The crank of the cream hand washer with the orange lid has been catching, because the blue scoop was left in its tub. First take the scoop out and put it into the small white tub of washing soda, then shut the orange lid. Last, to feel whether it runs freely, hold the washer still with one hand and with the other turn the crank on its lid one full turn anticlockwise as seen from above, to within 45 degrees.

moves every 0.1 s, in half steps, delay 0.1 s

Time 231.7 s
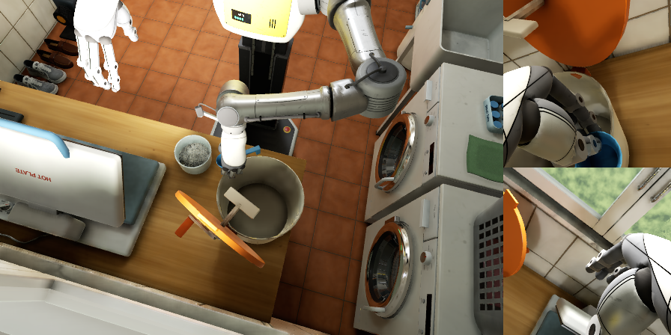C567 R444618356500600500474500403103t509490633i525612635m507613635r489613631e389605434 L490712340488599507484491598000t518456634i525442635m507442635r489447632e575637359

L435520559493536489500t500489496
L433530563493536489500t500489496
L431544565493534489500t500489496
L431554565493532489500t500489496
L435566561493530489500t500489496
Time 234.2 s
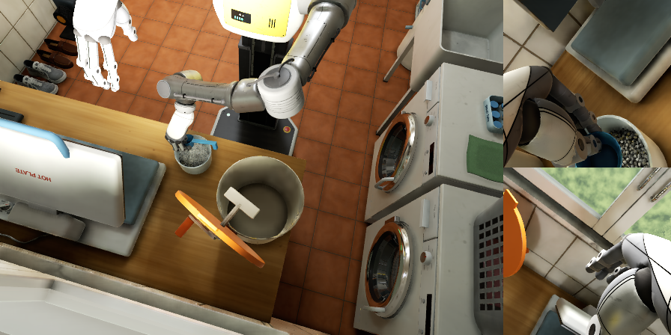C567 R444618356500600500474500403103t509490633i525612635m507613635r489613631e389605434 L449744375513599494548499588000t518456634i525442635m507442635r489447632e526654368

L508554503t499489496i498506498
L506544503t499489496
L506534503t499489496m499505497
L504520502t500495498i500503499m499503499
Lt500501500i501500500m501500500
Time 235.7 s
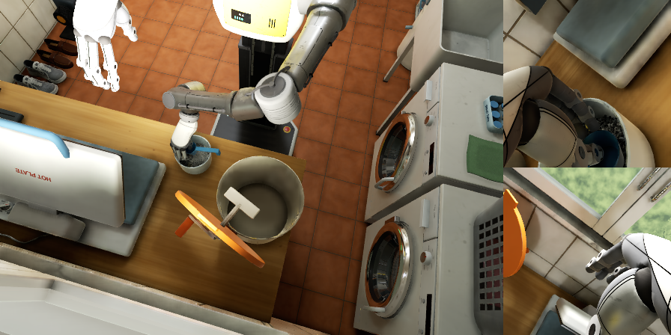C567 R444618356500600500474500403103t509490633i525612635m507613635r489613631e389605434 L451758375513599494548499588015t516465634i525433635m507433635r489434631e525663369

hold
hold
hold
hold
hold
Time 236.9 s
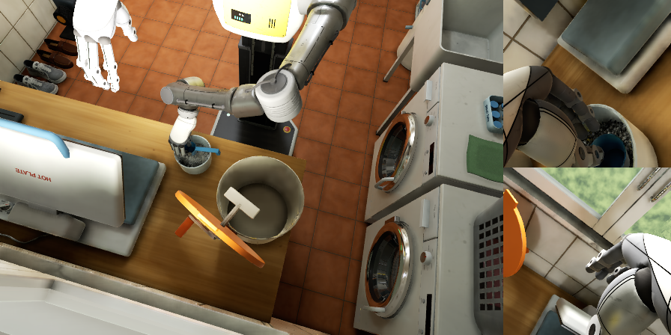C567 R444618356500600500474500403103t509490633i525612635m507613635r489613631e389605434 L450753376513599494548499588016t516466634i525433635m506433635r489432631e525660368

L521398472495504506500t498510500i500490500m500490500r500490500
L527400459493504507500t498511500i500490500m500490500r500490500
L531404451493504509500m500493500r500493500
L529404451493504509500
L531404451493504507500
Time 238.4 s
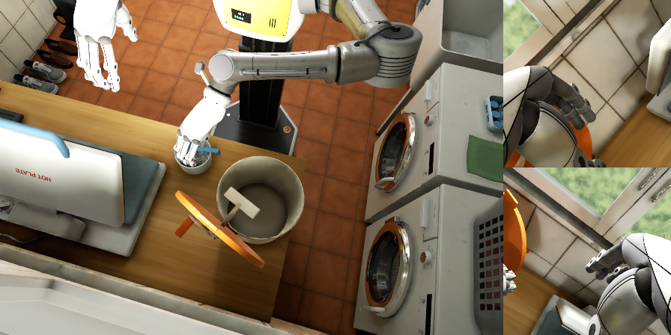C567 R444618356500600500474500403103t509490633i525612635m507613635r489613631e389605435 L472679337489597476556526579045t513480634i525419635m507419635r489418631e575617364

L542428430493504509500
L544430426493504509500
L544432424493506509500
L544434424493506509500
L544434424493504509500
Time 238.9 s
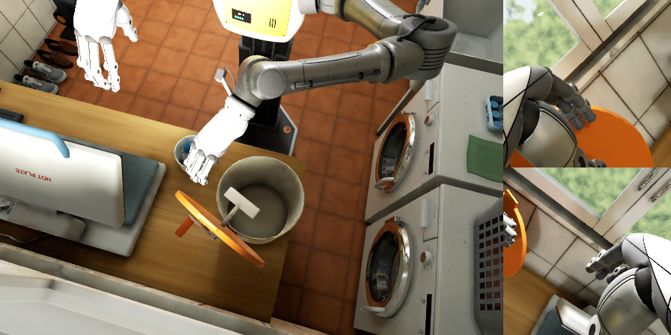C567 R444618356500600500474500403103t509490633i525612635m507613635r489613631e389605435 L482660317481594471558535574045t513480634i525419635m507419635r489418631e591615368

L542434424493504509500
L540434426493504509500
L537444436493504507500
L529456451493502507500
L517474474
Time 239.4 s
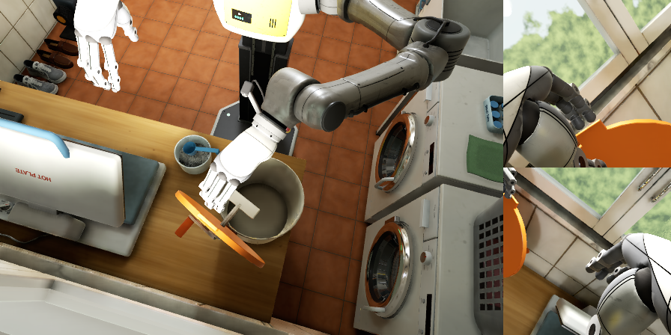C567 R444618356500600500474500403103t509490633i525612635m507613635r489613631e389605435 L493644298473591467558542570045t513480634i525419635m507419635r489418631e599618369

hold
hold
hold
hold
hold
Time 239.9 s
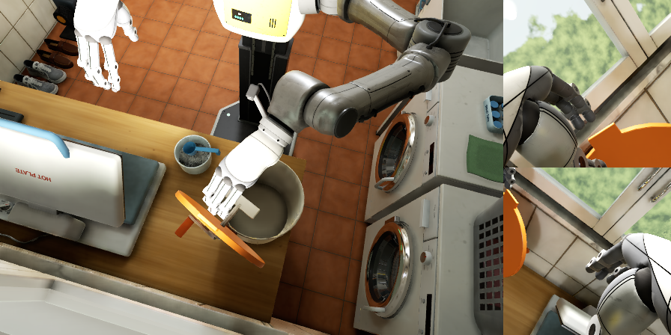C567 R444618356500600500474500403103t509490633i525612635m507613635r489613631e389605435 L494642296472590466557544569045t513480634i525419635m507419635r489418631e600619369

L500500504
L497500506
hold
hold
hold
L507506487503498510500
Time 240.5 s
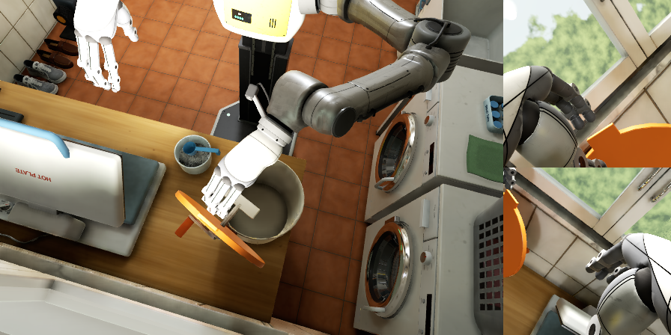C567 R444618356500600500474500403103t509490633i525612635m507613635r489613631e389605434 L493642296472590466557544569045t513480634i525419635m507419635r489418631e600619369

L516512467506496521500
L521520452509494529500
L522524444510492533500
L520532446510492535500
L517538452510490535500
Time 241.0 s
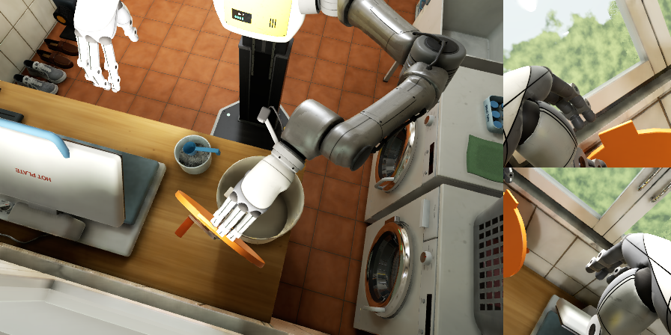C567 R444618356500600500474500403103t509490633i525612635m507613635r489613631e389605435 L497647286455584470543550575045t513480634i525419635m507419635r489418631e602627367

L514546461510490535500
L509554473509490533500
L499562494506492523500
L492562515502496514500
L506546541499502508500
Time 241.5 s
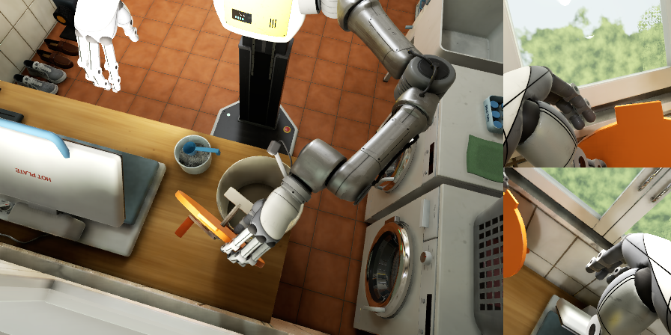C567 R444618356500600500474500403103t509490633i525612635m507613635r489613631e389605435 L498660278437572472524553581045t513480634i525419635m507419635r489418631e605641366

L528526559495506508500
L553510572491510509500e571506534
L566504580487514511500i499502500e582502545
L570508582487514511500i499503500e581498551
L568516582487514509500e573486552
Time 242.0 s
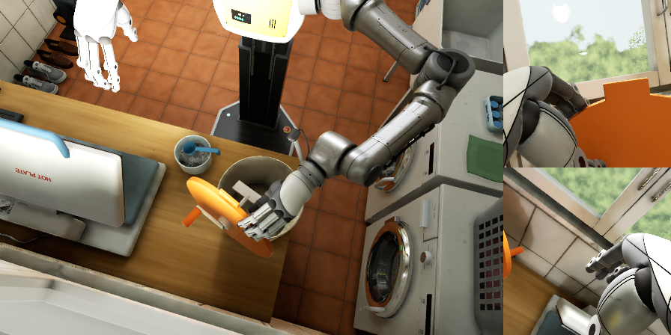C567 R444618356500600500474500403103t509490633i525612635m507613635r489613631e389605435 L508665293429564471525561575046t513481634i525417635m507418635r489417632e620643373

L564526579485516508500r500502499e563482551
L562534577483516508500i500502500e557484550
L563542571483514508500e551496548
R502502502t500501500i500499500m500498500r500498500 L559548571483514506500t500501500i500499500m500498500r499500500e544506543
R522518498498498500500t501505501i500495501m500495500r500495500 L555556566483514506500t499504500i500495500m500495500r500496500e533512534
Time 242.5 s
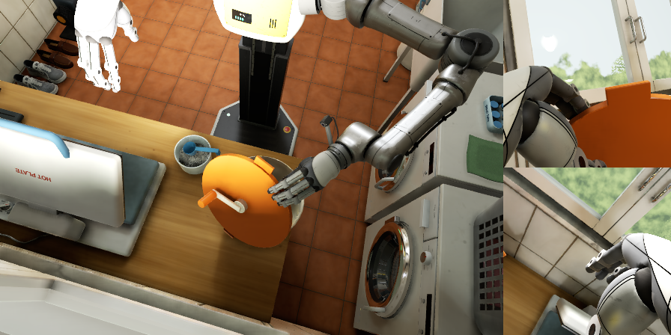C567 R444618356500600500474500403103t509490633i525612635m507613635r489613631e389605434 L525673312421555472529573561046t513481634i525419636m507418635r489418631e638643388

R545536491t501508501i500492501m500492500r500492500 L554562562481514506500i500494500r500495500
R568554485496498502500t502510500i500490500m500490500r500490500 L548568555481512504500i500495500r500495500
R579564480496498502500t502510500i500490500m500489500r500489500 L547576549482510502500i500497500
R585570481496496502500t502509500i500491499m500489500r500489500 L541582545480510502500i500499500r500499500
R585570481496496500500t502510500i500491500m500489500r500489500 L538584542478510502500i500501500r500501500
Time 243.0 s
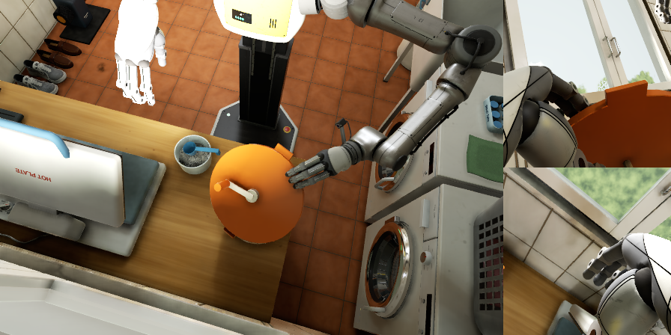C567 R457629353499600498475498403083t511502634i525600636m506601635r489601631e393608427 L537688326417548472531583546056t513484634i525412636m507413635r488411631e646648397

R585570481494496499500t502510500i500490500m500489500r500489500 L532588536478508502500
R581570481494496499500t502511500i500489500m500489500r500489500e546524445 L527590531480506502500
R580572482496496500500t502510500i500489500m500489500r500489500 L520586524480504500500i500501500
R578574482496496500500t502510500i500489500m500489500r500489500 L514578518482504500500m500502500
R574578484496496500500t501509500i500489500m500493500r500495500 L509568511484504500500m500501500e480552482
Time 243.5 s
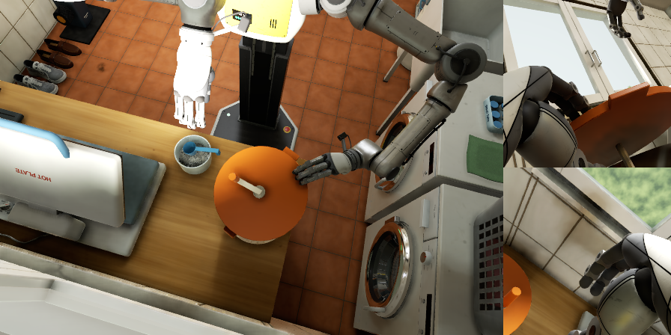C567 R482649347498600494479494402048t513518634i525583636m506582635r489582631e404614413 L545712334414540468533591525056t513485634i525413636m507413635r488412631e647661397

R570580483496496500500t501508500i500495500m500495500r500495500 L505562509486502500500e478550482
R566586485496498500500t500502500i500496500m500496500r500496500 L499556506490500501500t499509501e481544486
R560590484496498500500t500503500 L494552503494500501500t497520502
R554594486t500503499i500496499 L490548501494500503500t494532504
R548592485498498500500t500500501i500499500 L488548499494500503500t493542505
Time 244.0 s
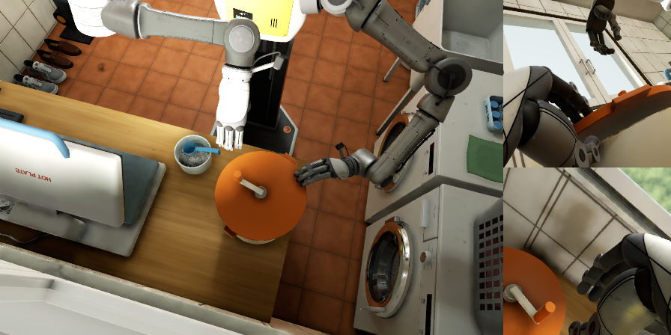C567 R500672343498600491482491402031t515526634i525574636m506574635r489574631e418625400 L548724336413534465530594515025t518455627i525413636m507413635r488412631e644671395

R538580486498498500500t500501500e537546474 L484550496496500504500t492547506
R529560491e530534481 L486538497496500504500t499505500i500505500
R514532500i500501500e517520490 L490530499t501491501i500509500m500509500r500506500
R504510502 Lt502488500i499514500m500513499r500510500
Lt501493500i499516500m500516499r501512500
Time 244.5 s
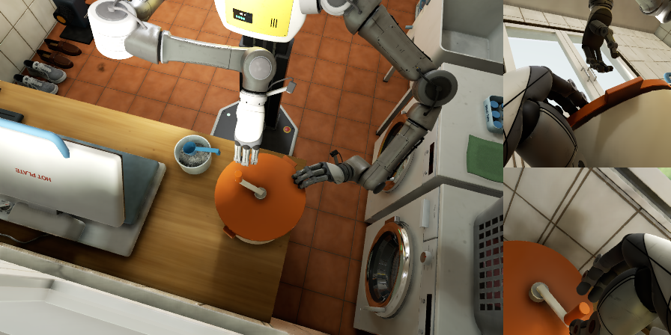C567 R508687340498599490483490402029t515528634i525573636m506574635r489574631e426636394 L547731336411526463525596509070t512490634i525403635m507403636r488405631e640681393

R496498500 Li499518500m499517499r501513500
Li499518499m499518498r501513500
Li499518499m500517498r500513500
R496498500 L492516499i499518499m500517498
Li499518499m500517498r500512499
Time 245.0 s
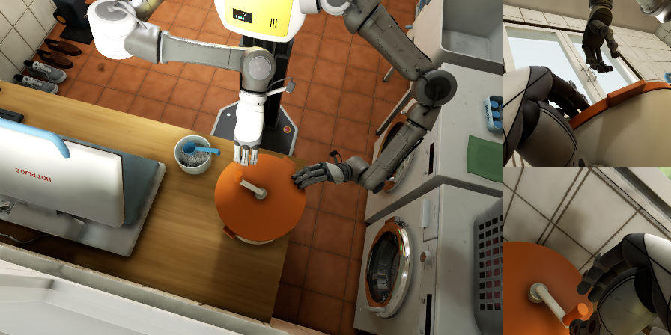C567 R508687340498599490483490402029t515528634i525574635m506574635r489574631e426636394 L547730335411526463525596509060t513485634i525409635m506409636r488410632e640681393

Li499519498m500518497
Lr501512499
Li499519498m500518497
Li499520498m499518497
Lm499519497r500512499
Rt500502500i500505501m500501500 Li499520498
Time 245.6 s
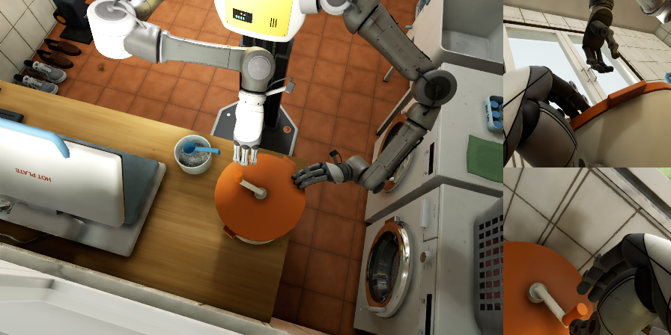C567 R508687340498599490483490402029t515528634i525574635m506574635r489574631e426636394 L546730335411526463525597509058t513485634i525410635m507411635r489412631e640681393

Rt503515500i502524500m500513503r500506501 Li499521497m500519496
Rt508543492i503550492m500546503r498529502 Lm500519496
Rt513565475i504569473m499575487r496552496
Rt513562466i502554472m498572475r493570476 Li499521497
Rt509538474i500526482m498547471r494549477 Lm499519496
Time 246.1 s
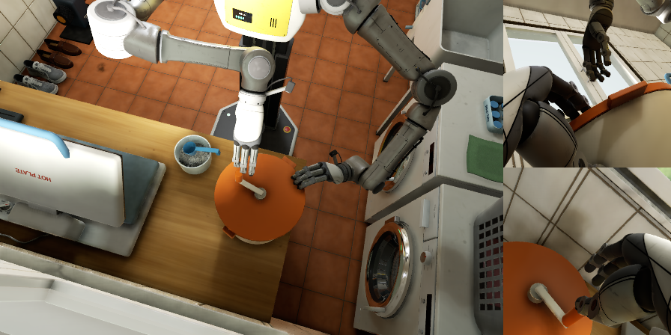C567 R508687340498599490483490402036t519554632i527610633m507603641r488592634e426636394 L546730335411526463525597509057t513485634i525412635m507412636r488413631e640681393

Rt503513489i500509491m499518484r496525482 Lm499520496r501510499
Rt500501499i499500501m500503496 Li498522497
Rt498492503i493477518m499476517r500493506 Lm500520495
Rt496477499i489440531m499425521r502451520
Rt494458488i492415524m501393486r506405500 Li499522497
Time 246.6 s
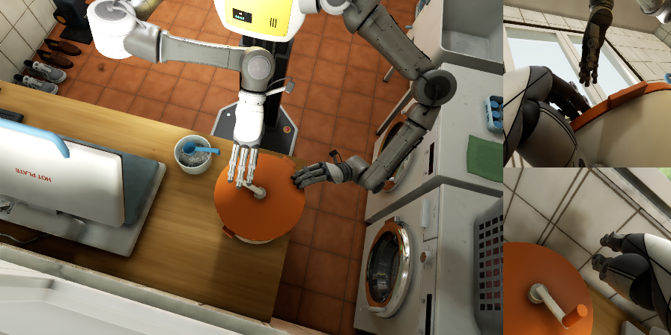C567 R508687340498599490483490402036t529601605i527647614m505658617r481650611e426636394 L546730335411526463525597509057t513485634i525412635m506412636r489413631e640681393

Rt494453482i497425507m503412455r507405459
Ri501458498m503458453r506443446 Li498523496m499520495r500509498
Ri501483497
Rt500498498i500495499m500499494
Rt500499498i500498499m500500494r500500494 Lm499520495
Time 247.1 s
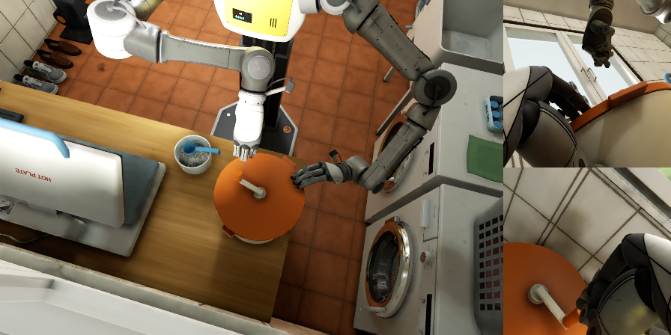C567 R508687340498599490483490402000t523550590i519556636m507547588r489543581e426636394 L546730335411526463525596509057t513485634i525412635m507412635r489414631e640681393

Ri500498499r500501495 Lr500508499
hold
Ri500498499 Li499523496
Ri500497499 Lm500521495r501507499
R494510497 L498522500i499524496
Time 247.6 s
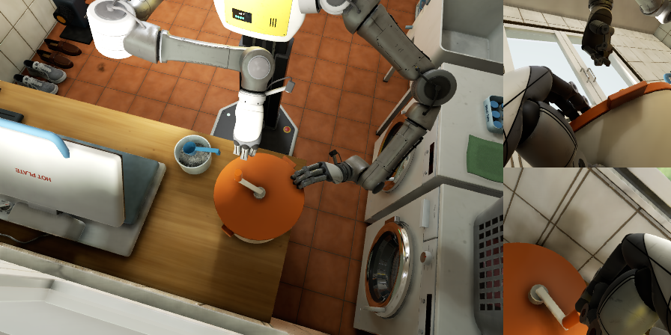C567 R508687340498599490483490402000t523548587i519551634m507547580r489544572e426636394 L546730335411526464525596508056t513485634i525413635m506413635r488414631e640681393

R487534493 L496514500r501507500
R481558490 L496510500r500507500
R481568490i500501500 Lr500506500
R483566492e490540499 Lm499518495r500504500
R485556492i500500501e490530501 Lt500498500i498520497m499517495r500503500
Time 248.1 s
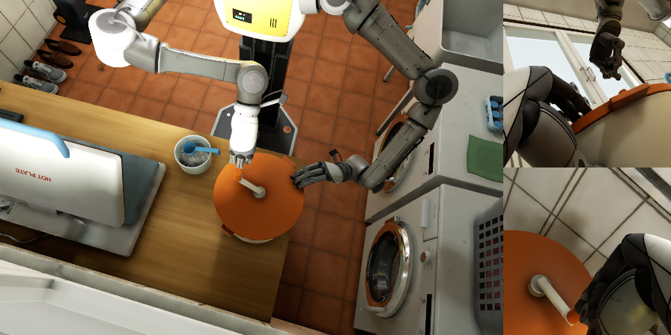C567 R505699338498600490483490402000t523548587i519550633m507547580r489544571e424643394 L545729335411527464526596509054t512487634i525416635m507416635r489417631e640680393

R481540486 Li498519497m499516496r500502500
R473520473i500499500 Lt500497500m500515496r500501500
R466506458 Li498518497r500500499
R468502442 Lm500514496
R475500431 Li498517497r500499500
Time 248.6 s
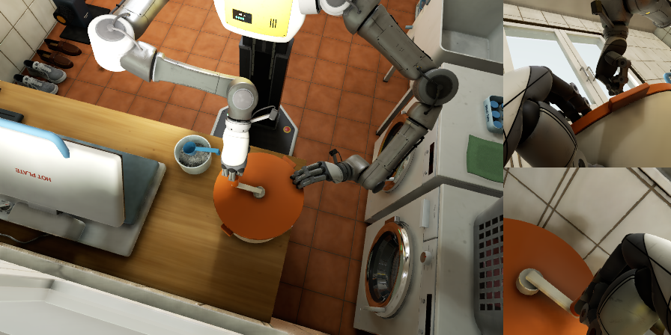C567 R499706333498600490483490402000t523548587i519549633m507547580r489544571e421648395 L545729335411527464526596509054t513486634i525416635m507416635r489416631e640680393

R488500424i500501501e523500490 Lm499514496
R506500424 Li498517497m499513496r500499500
R524498426i499503501 Li499516497r500499500
R541500434i499504501 Lr500498500
R556498444 Lt500498500m500513497
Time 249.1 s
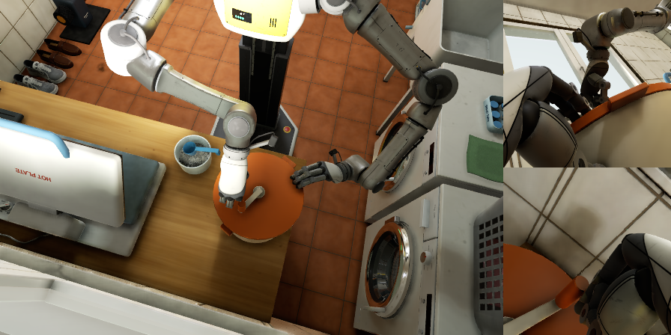C567 R500706312498600491483491402000t522548587i519549634m507547580r489544571e428649392 L545729336411527464526596509054t513485634i524415635m506415635r489414631e640680393

R567498459i499504501e585508481 Li499516498m500513497
R575498476i499505502e584504485
R577498492e576502490 Lt500499499
R578500508i499505502e569504493 Lm500513497
R574500526e557504496 Lt500500499
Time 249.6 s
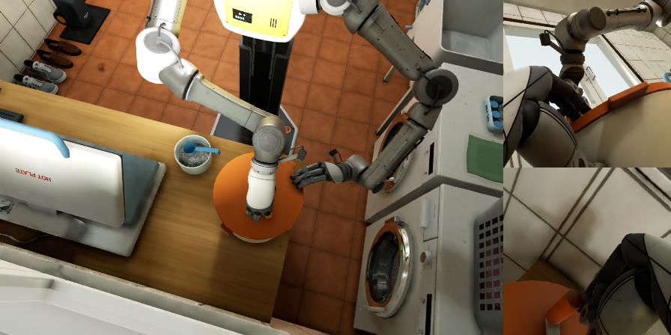C567 R516706305498600491483490402000t522548587i518552635m507547580r489544571e449650388 L545729335411528464526596510053t513484634i525414635m507414635r489413631e640680393

R566498541e540502498 L498514498502498496500t500502500
R554500556i500501500e520498500 Li498516498m499513497
R539500567i500501500e504496500
R524500573e490494501
R508500577500500500500i500498500
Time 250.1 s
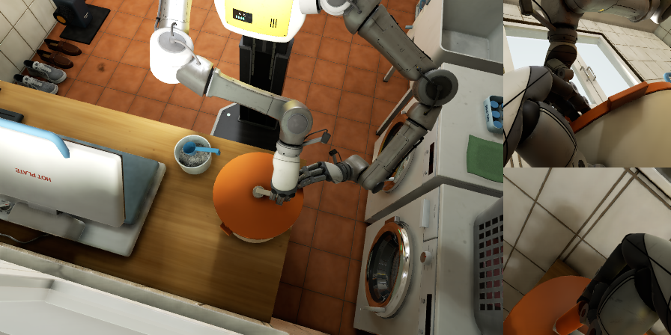C567 R532706316498599490483489402000t523548587i518557636m507547580r489544571e457650388 L545729336411527464525596509055t513485633i525414635m506413635r489413631e640680393

R490502577i500496499
R472500573
R457500566
R444500554e437494509 Li499516498
R433500541i500497499e432494511 Lm500513498
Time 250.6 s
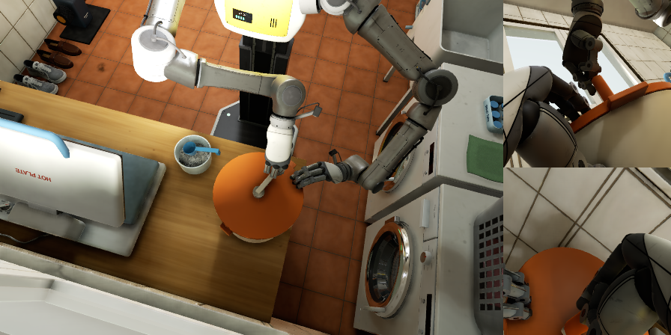C567 R527706337499599489483488402000t523548587i518556636m507547580r489544571e446649388 L545729336411527464525596509055t513485633i525414635m506413635r489413631e640680393

R425500526e430498515 L500512498
R421500510i500497499e428494518
R420504493i500497499
R426500478i500497499 Lm499512497
R439498467i501497499
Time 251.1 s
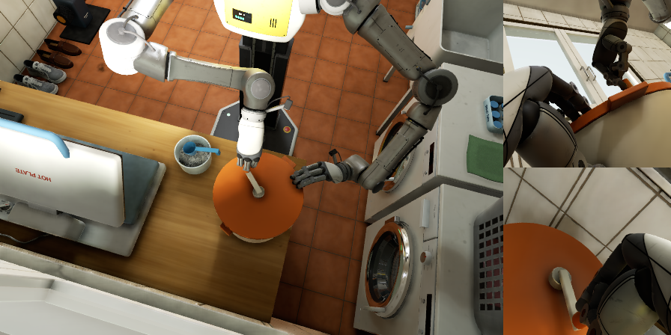C567 R508706340498599489483489402000t523548587i518552635m507547580r489544571e428648392 L545729336411527464526596510055t513485633i525414635m507413636r489412631e640680393

R457494473i501497498
R485476490i501497498
R505454507i500498499
R511430511i499501501e504454502
R505424507i499503502e504448504
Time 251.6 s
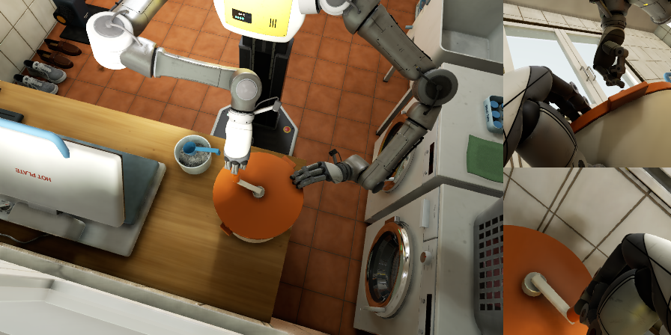C567 R501701336498599490483489402000t523548587i520548632m507547580r489544571e422645395 L545729335411527464526596510055t513485633i525414635m506413635r489412631e640680393

R502432504i499503502e506454505
R500454502
R500478500
hold
Li499515498
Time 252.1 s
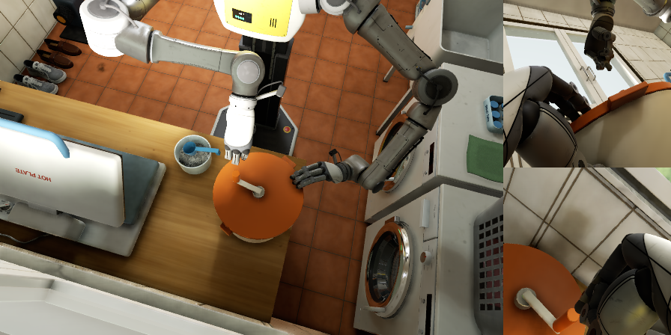C567 R502687337498599490483489402000t523548587i519550634m507547580r489544571e422636396 L545729336411527464526596510055t513485633i525413635m506413635r489412631e640680393

hold
hold
hold
R500502502
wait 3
Rt500500501i500503501
Rt499500514i499512504m499500509r500499503 Li498515498
Rt494486538i499536506m499507529r500496519
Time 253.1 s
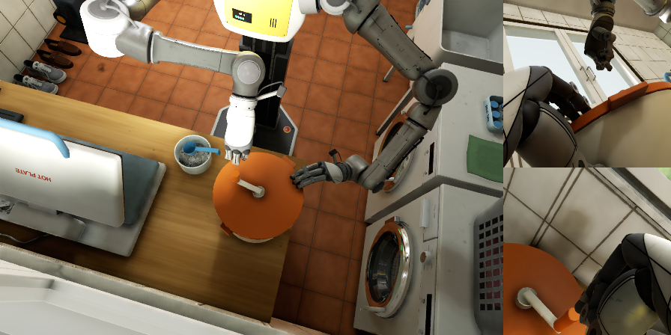C567 R503687337498599490483489402000t522548587i519551634m507547580r489544572e422636396 L545729335411527464526596510055t513485633i525413635m506413635r489412631e640680393

Rt489458546i504552502m499535549r498520549
Rt488445531i504543499m501560544r497557556
Rt492456510i505528496m503556525r500571537
Rt497480499i503513497m500534506
Rt499493499m500513500r502518499
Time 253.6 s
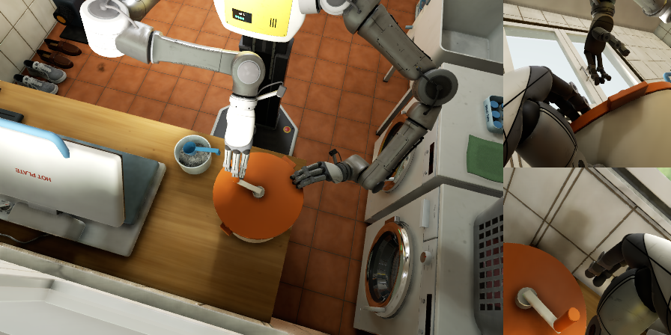C567 R503687337498599490483489402095t509495634i523607636m507605636r487601633e422636396 L545729336411527464526596509055t513485633i524413635m506413635r489412631e640680393

Rt500497499r500506499
R497496508r500503500 L502504498t499503500i499513498m500509497r500497500
R493484523t500499500 L512486503t499506500i499508499m500505498r500494500
R487468543 L527468509t498509500i499503500m500499499r500491500
R481452562 L546452519t498511500i499495501m500492500r500490500
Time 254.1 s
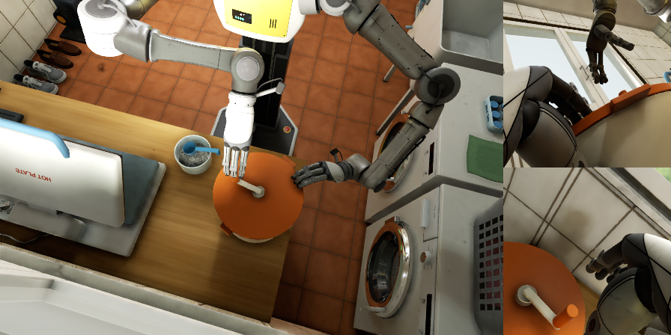C567 R502686340498599490483490402103t509490633i524612635m507612636r489613632e421635396 L547728336411529464527596510055t512489634i524417635m506417634r489408631e641679394

R480444578 L559444529t499509500i500486501m500485501r500491500
R477442582e469456527 L573446536i501484500m500487501r500495500
R478448574 L575454534i501488499m500491501
R482458558 L565464527
R486472539 L544476519
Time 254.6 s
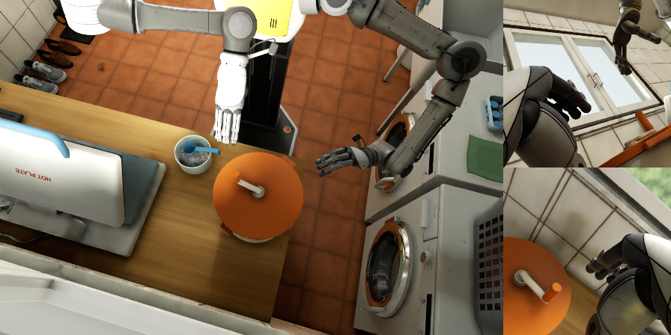C567 R497672358498599489483489402103t509490633i524612635m507612636r489613632e413626402 L564716343412530463528596511083t510499634i524400635m506400635r489399631e651664404

R492486519 L521488508
hold
hold
hold
hold
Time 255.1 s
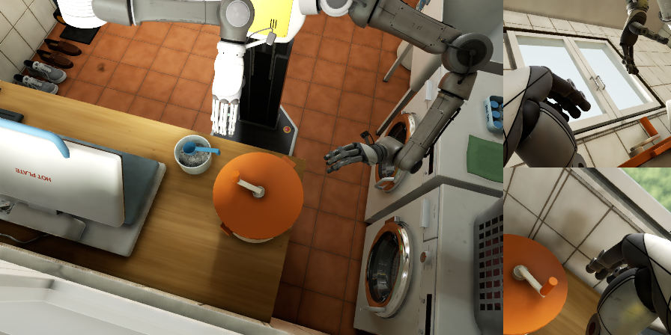C567 R495670360498599490483490402103t509490633i524612635m507612636r489614632e411623405 L568714344412529463527596511084t510499634i524399635m506399635r489399631e654660407

hold
R499498506
R499496506
hold
R498498504
